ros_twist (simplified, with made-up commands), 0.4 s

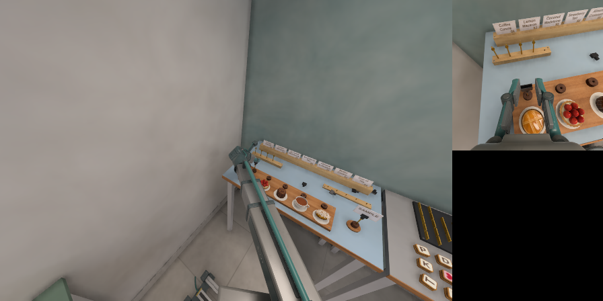R 794 86 145, 61 -51 -61, -65 -76 0, 28. Base. Camera 40 181 794, 78 10 -62, 13 -99 0

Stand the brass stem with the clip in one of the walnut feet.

twist: {linear: {x: 0.007, y: -0.007, z: -0.007}, angular: {x: 0.66, y: 0.36, z: -1.11}}
gripper: {position: 0.028}
cmd_vel: {linear: {x: 0.000, y: 0.000}, angular: {z: 0.000}}
